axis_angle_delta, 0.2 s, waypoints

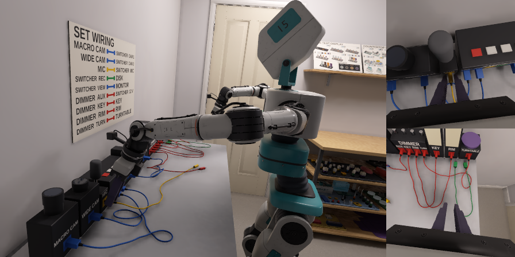R 467 -291 131, 37 4 -93, 10 -99 0, 22. L 568 504 48, 36 7 -93, 20 -98 0, 22. Base. Camera 146 1069 468, 28 -93 -23, -95 -31 9

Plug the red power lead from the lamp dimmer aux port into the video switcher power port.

right position: 0.0 0.0 0.0
left position: -0.9 -0.6 1.8; rotation: -0.01 -0.04 -1.00 1.2
base: 0.0 0.0 0.0
